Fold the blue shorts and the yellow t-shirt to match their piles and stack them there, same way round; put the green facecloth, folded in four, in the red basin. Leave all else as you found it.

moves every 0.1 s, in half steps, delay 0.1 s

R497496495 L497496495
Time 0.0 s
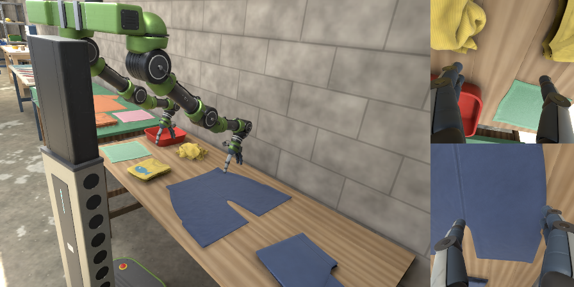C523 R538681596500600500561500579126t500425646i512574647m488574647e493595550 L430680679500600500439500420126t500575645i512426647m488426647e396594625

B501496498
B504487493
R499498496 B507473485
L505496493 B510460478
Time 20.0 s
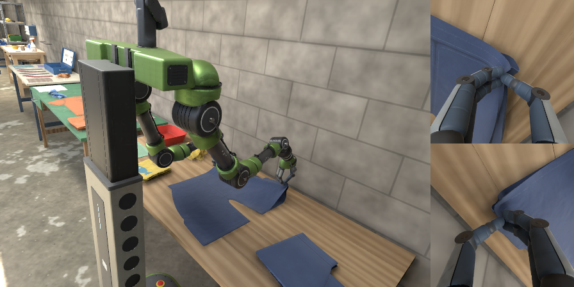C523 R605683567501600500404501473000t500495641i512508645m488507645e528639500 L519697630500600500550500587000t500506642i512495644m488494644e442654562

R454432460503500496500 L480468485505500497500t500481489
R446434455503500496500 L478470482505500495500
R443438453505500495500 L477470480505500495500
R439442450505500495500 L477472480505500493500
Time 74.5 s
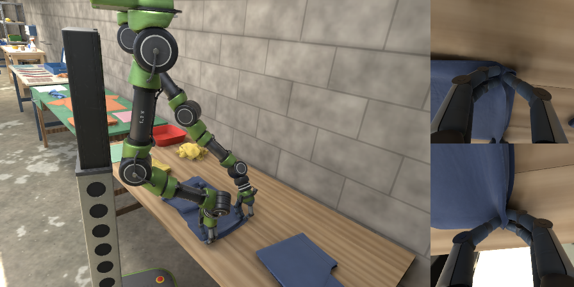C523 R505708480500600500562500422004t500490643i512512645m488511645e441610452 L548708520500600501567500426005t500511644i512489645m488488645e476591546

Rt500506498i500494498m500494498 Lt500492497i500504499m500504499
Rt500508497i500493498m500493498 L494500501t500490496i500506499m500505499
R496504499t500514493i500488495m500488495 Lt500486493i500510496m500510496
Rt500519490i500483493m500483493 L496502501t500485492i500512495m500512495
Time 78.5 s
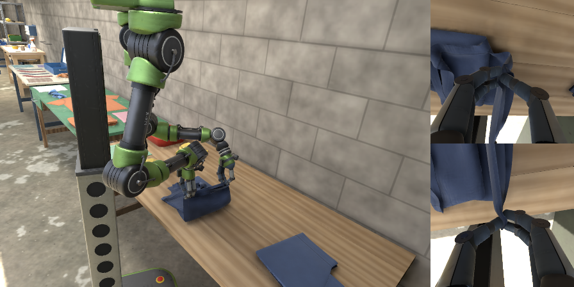C523 R479674511505600493561492421000t500495641i512509645m488508645e442606428 L525677548505600494567493426000t500505642i512492644m488492644e425612559

R431508580495500495500 L443508568495500495500
R433516579 L445512566495500495500
R435522577497500495500 L445518564495500495500
R438528573497500495500 L446524562495500495500
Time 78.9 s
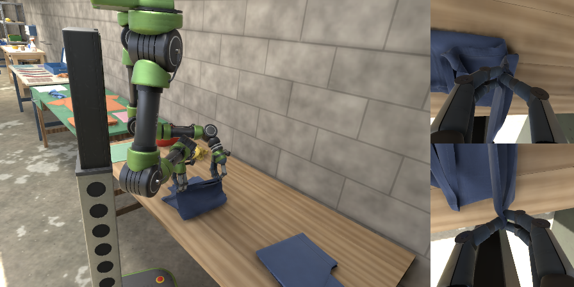C523 R469675523507599491561488421000t500495641i512509645m488508645e452609432 L516678558507599491566489426000t500505642i512492644m488492644e417612558

R439534569495500495500 L448530561495500495500
R442542564 L451536557495500495500
R446548562494500497500 L455542554495500495500
R451556557495500495500 L458550550495500495500
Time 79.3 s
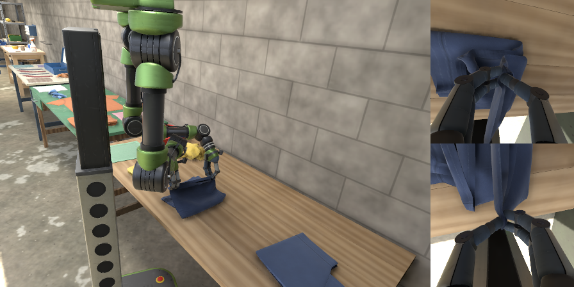C523 R460679534510599488560484422000t500495641i512509645m488508645e457611441 L508682567510599488566485427000t500505642i512492644m488492644e412612556

R456562552495498495500 L462554547495500495500
R461566544495498495500 L465558541493500495500
R464566539495500495500 L470556536493500495500
R471562532495500495500 L475554531495500495500
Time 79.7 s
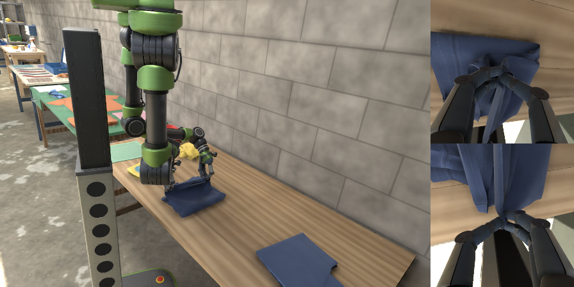C523 R453688542512598485560480423000t500495641i512509645m488508645e459612452 L502690575512598485566480427000t500505642i512492644m488492644e413612555

R476558527495500495500 L480548525495500495500
R478550523 L482542522497500495500
R483544518497500495500 L485536516497500495500
R486534514 L488528512
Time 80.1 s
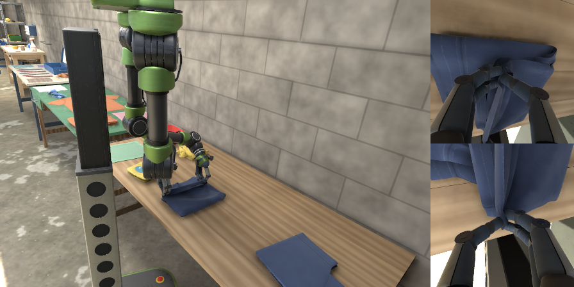C523 R449698546515597481559476423000t500495641i512509645m488508645e458612462 L498698579515597481565476428000t500505642i512492644m488492644e415612556

R490526511498500498500 L493522509498500498500
R493516505 L495514505
hold
hold
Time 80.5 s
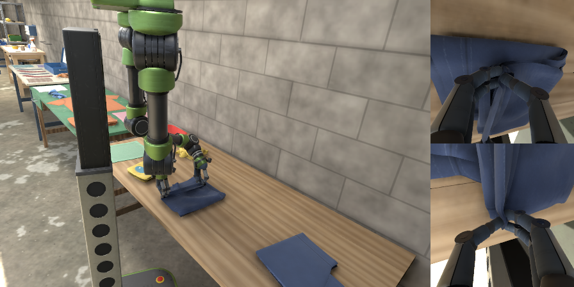C523 R448702549516597480559475423000t500495641i512509645m488508645e457611466 L497702581516597480564474428000t500505642i512492644m488492644e417612557

R498502498 L500500500
hold
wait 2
R498498500502500502500t500512493i500488494m500489494 L498498500502500500500t500487493i500511495m500510496
R498498500506500503500t500494501i500504500m500504500 L498496500506498503500t500506500i500495500m500495500
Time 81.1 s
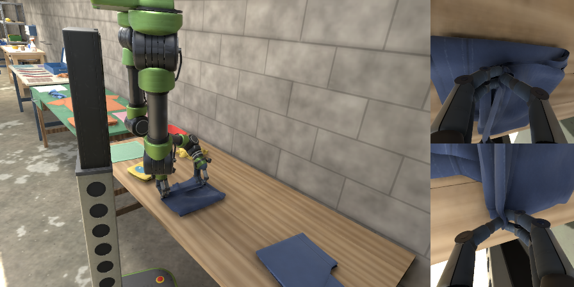C523 R447703549516597480559475423000t500495641i512509645m488508645e457611467 L497702581516597480564474428000t500505642i512492644m488491644e417612557

R496498501507498505500t500478504i500517502m500518502 L496496501507498505500t500522503i500482502m500482502
R496498501509498505500t500474504i500519501m500521502 L496496501509498507500t500526504i500479502m500479503
R498496502509498505500t500479503i500517501m500519502 L496496501509500507500t500521503
R498496502509500507500t500491501i500508500m500509500 L496496501509500507500t500510501m500491501
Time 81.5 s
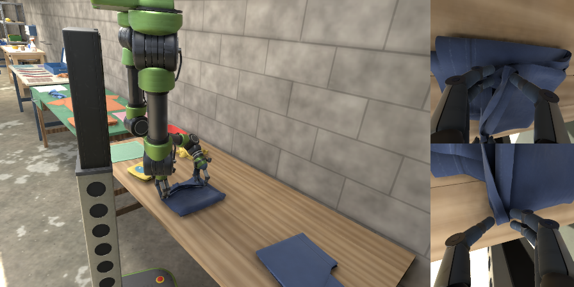C523 R447702549514598484560479423032t500475645i512524646m488524646e457611465 L496702582514598484566479428032t500525645i512476646m488476646e416612556

R498496502509500507500m500503500 L496496501509500505500t500503500i500497500m500495500
L496496501507500505500
R498498502505500505500 L496498501507500505500m500499500
R498498500504500503500 Lm500501500
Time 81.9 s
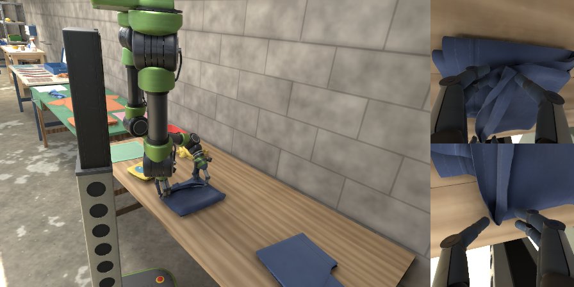C523 R446702550510599488561484422042t500469645i512529646m488529646e458612463 L496701582510599488566484427043t500531645i512471646m488470647e415612556

R498498500
L498498498
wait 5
R499500496 L501500496
hold
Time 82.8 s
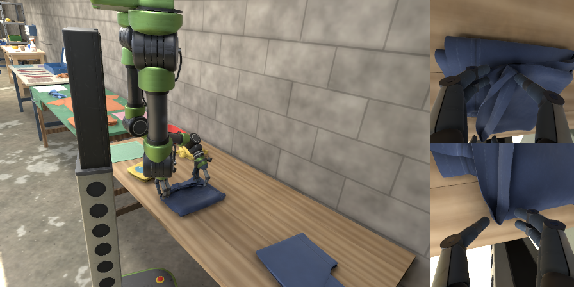C523 R446702550509599489561486422042t500470645i512529646m488529646e458612463 L495701583509599489566486427042t500531645i512471646m488471647e415612556

hold
hold
L498498498
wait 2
R502486498502500500500 L501486496502500500500
R505472497506500503500 L503472494504502503500
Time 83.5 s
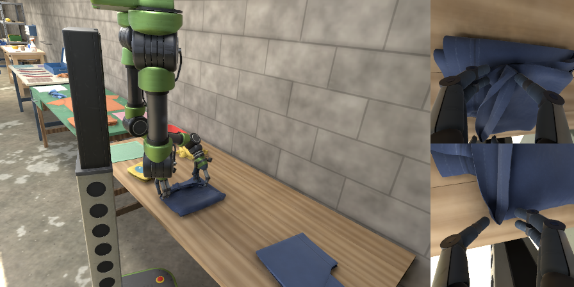C523 R446702550509599489561486422042t500470645i512529646m488529646e458612462 L496701582509599489566486427042t500531645i512471646m488471647e415612556

R511452492507500505500 L505454491507502505500
R521442485511500508500 L511444483509504507500
R532450479511500510500 L520452473511504510500
R543468468513500510500 L532468462513504510500
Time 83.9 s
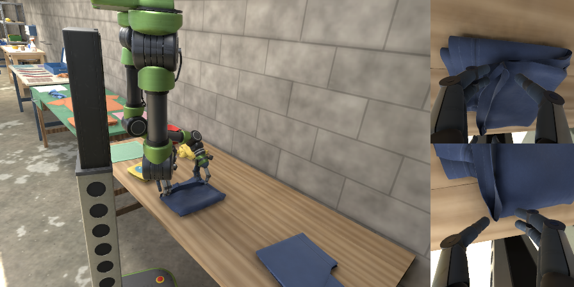C523 R447698549508599491561489422042t500470645i512529646m488529646e458612458 L496697582507599491566489426042t500531645i512471646m488471647e413612555

R560484455513500510500 L547484447513504510500
R574494441513502510500 L559494432513502508500
R586498428511502510500 L571496420511502508500
R591500423511502508500 L574498412509502507500
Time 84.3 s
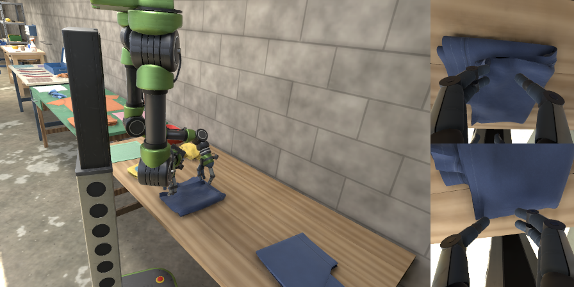C523 R456692544501600499562498421042t500470645i512529646m488529646e458612448 L502692575501600499565498424042t500531645i512471646m488471647e414612556

R589500423509502507500 L574498412509504507500
R582500428507502505500 L567500419507504505500
R568506438506502503500 L555506432505504505500
R554514452504500503500 L543516446
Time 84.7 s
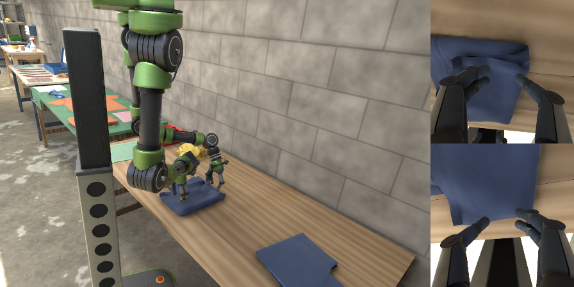C523 R470693532496600504560505421042t500470645i512529646m488529646e453611440 L514692562497600504563505423042t500531645i512471646m488471647e423612559

R538538463 L530536460502502502500
R528558476502500500500 L520556473502502500500
R519562485 L513560482
R510556489 L506552489500502500500
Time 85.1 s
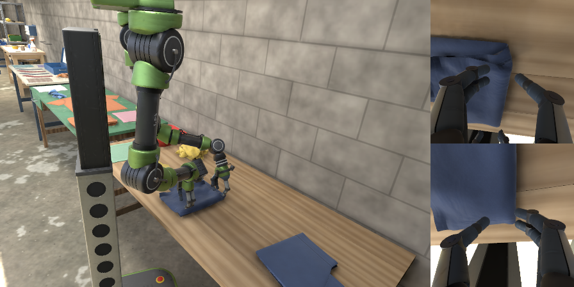C523 R477697526495600506560508421042t500470645i512529646m488529646e449610440 L520697555495600506562508422042t500531645i512471646m488471647e430611559

R505536493 L501534494
hold
hold
R498502500
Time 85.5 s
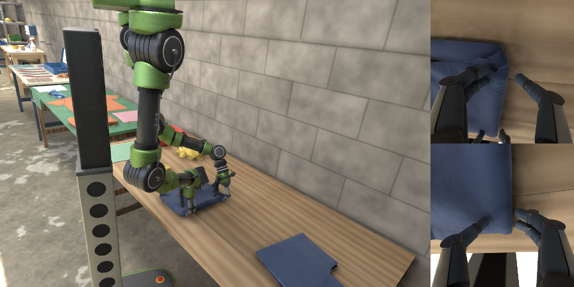C523 R479704525495600506560508421042t500469645i512529646m488529646e450611442 L521704554495600506562508422042t500531645i512471646m488471647e434611559

L498500500
hold
Rt500501500
hold
hold
hold
L498500500
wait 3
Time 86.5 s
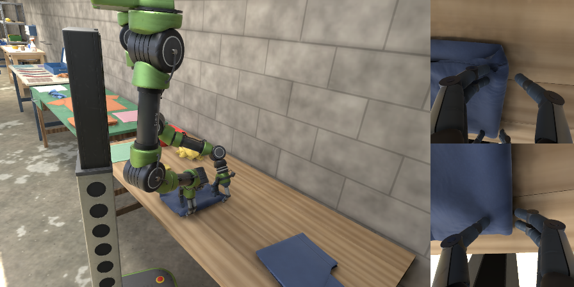C523 R479704525495600506560508421042t500470645i512529646m488529646e450611443 L521704554495600506562508422042t500531645i512471646m488471647e435611559

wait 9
Rt500500501
hold
hold
R498502500 L498502500
R498504500 L498506502
R498506500t500500499 L498508502
R498508500 L498508502
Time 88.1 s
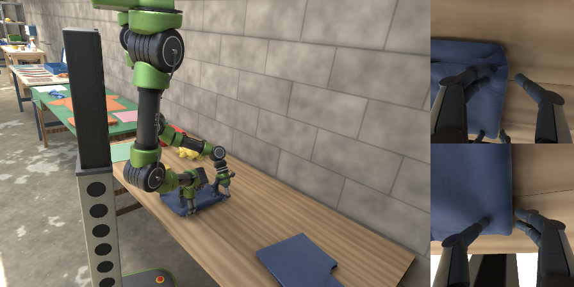C523 R479705525495600506560508421042t500470646i512529646m488529646e450611443 L521705554495600506562508422042t500531645i512471646m488471647e435611559

R498508500t500499499 L498508500
R498508500 L498508500
L498508500
L498508500
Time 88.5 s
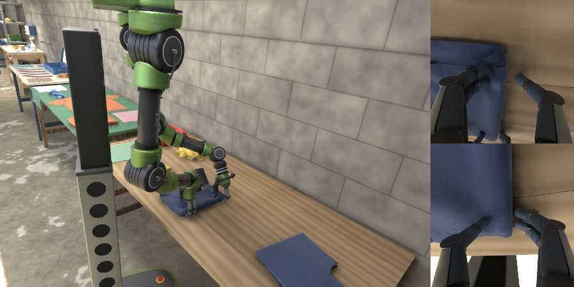C523 R479706525495600506560508421042t500470645i512529646m488529646e451611443 L521706554495600506562508422042t500531645i512471646m488471646e435611559

hold
R498502500 L498502500
R498504500 L498502500i500500501m500499501
R498506502t500501500m500499500 L498504500t500499500m500500501
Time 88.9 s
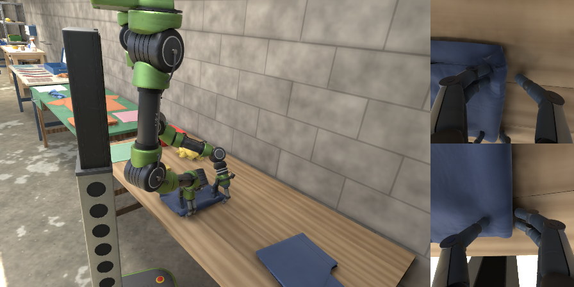C523 R479706525495600506560508421042t500469645i512529646m488529646e451611443 L521706554495600506562508422042t500531645i512471646m488472646e436610559

R496508501t500507499i500495499m500495499 L498504502t500493499i500505500m500504500
R495508503t500501500i500500501m500499500 L495504503t500499500i500501500m500500501
R495504503t500508499i500493499m500494499 Lt500492498i500507498m500507499
Rt500518494i500486496m500486496 L495504503t500500501i500502500m500501501
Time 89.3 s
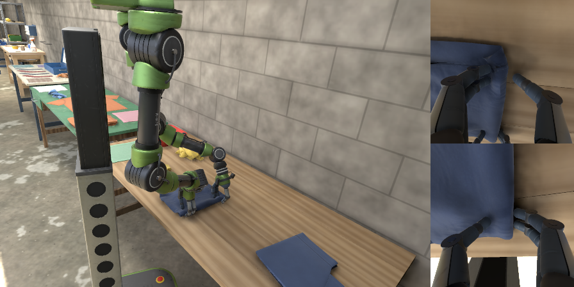C523 R478707525495600507560508421038t500472645i512528646m488527646e451611444 L521706554494600506562508422037t500527645i512473647m488473646e436610559

R496504501t500528489i500477492m500478493 L495504503t500496500i500503500m500503500
R496504501t500525489i500480493m500480493 L495504503t500490497i500509498m500508498
R495502503t500515495i500487497m500487497 L495504503t500498501i500503501m500503501
R495502505t500505500i500493499m500492499 L495502503t500495499i500505499m500505500
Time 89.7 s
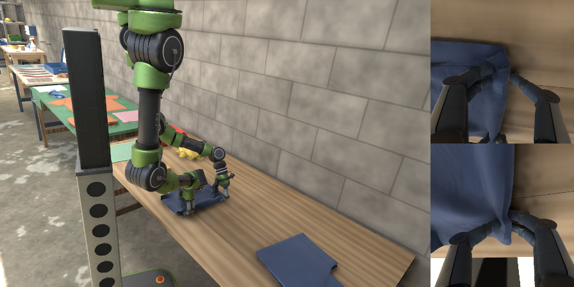C523 R478707526495600506560508421005t500492638i512513642m488514643e452611444 L520707555494600506562508422025t500520644i512478645m488477645e436611559

Rt500501502i500495500m500494500 L495502503t500488496i500511497m500511498
R495504505t500500502i500496500m500495499 L495504505t500476489i500519493m500520494
Rt500498503i500497501m500497500 L495504505i500518494m500519494
R495504505i500497500 L495502505t500485493i500515495m500516495
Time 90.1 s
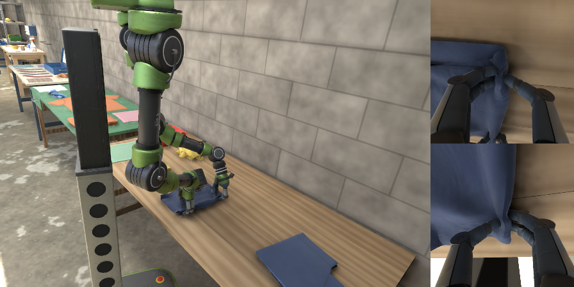C523 R478707526495600506560508420006t500491640i512514644m488514645e452611444 L520706555495600506562508422005t500508640i512486643m488485644e435611560

R495504505t500498502i500498500 L495504505t500491497i500511497m500512497
R495504505t500501501i500495499m500494499 Li500511497
R495504505 L495504505
R495504505t500505498i500491497m500490497 L493506505t500486494i500514495m500515495
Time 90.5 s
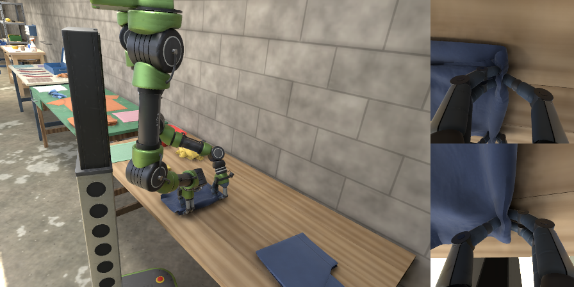C523 R477707527495600507560508420006t500491641i512514645m488515646e452611444 L519706556495600506562508422004t500508640i512488644m488487644e435611560

R495504505t500508497i500488496m500488496 L493506507
R495504505t500513494i500484494m500484494 Lt500483492i500516493m500516493
R493504505t500515493i500483493m500482493 L493506507i500517493m500517493
Rt500518491i500481492m500480491 Lt500482491
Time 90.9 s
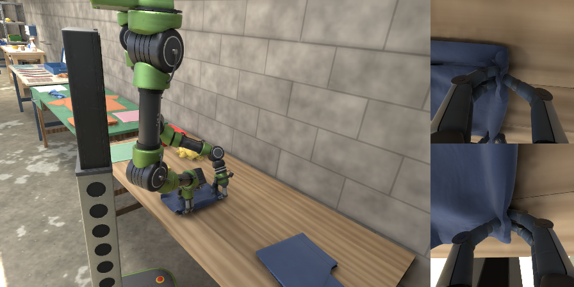C523 R477707527495600507560508420004t500492641i512513645m488514646e452611444 L519706556495600506562508422002t500508640i512488644m488488644e434611560

Rt500518490i500480491m500480491 L493506505
Rt500518490 Li500517492
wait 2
R498506502 L495504503
hold
R498504502 L495506503
hold
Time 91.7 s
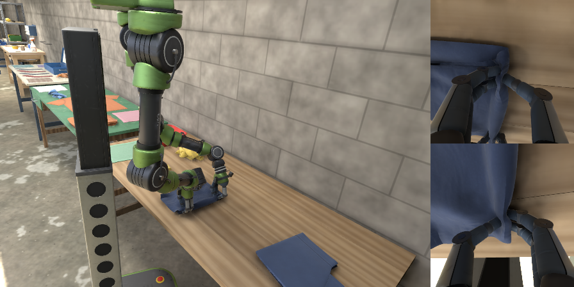C523 R476707528495600507560508420004t500492641i512513645m488513646e453611445 L519706557495600506562508422002t500507641i512488645m488488644e434611560

hold
hold
R496506501
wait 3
R496500501 L495500503
R496492501 L493492505500502498500
R495480503498500500500 L491482507
R493468507 L491470507498500498500m500518492
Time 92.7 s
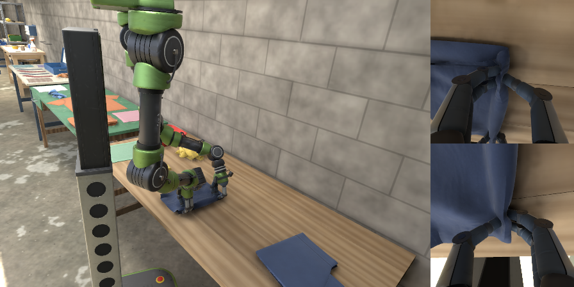C523 R476706528495600506560508420003t500492641i512513645m488513646e452611444 L518705557495600506561508421002t500508641i512488645m488488645e433611560

R491454509498500498500m500480491 L491456509498500498500
R491444509496500497500 L491444509496500497500
R489434508496500497500 L490434511
R488426510496500497500m500480491 L488426510496500497500
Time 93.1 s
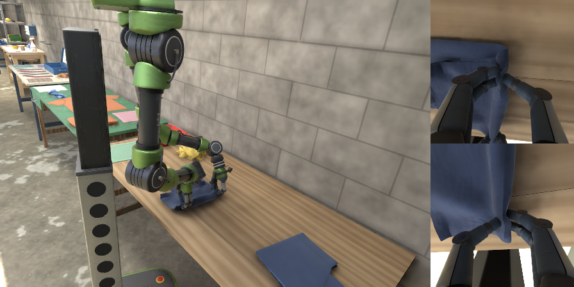C523 R475700529496600505560506420003t500492641i512512645m488513646e452611442 L517699559497600505561506421002t500508641i512488645m488488645e429612560

R490420513496500497500 L488422510496500497500
R490418513494500497500 L488418512
R490416513494500497500 L488418512498500498500
R488416512495500495500t500519490 L490418513498500498500
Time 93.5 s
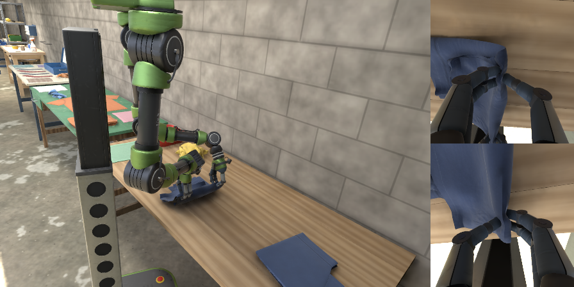C523 R474688531498600503560504420003t500492641i512512645m488513646e451611440 L516687560498600503561503421002t500508641i512488645m488488645e423612559

R488416514495500495500 L490418513498500498500
R490416515493500495500 L490416513
R490416515492500497500m500480491 L490416513
R492416515492500497500 L490416513498500500500
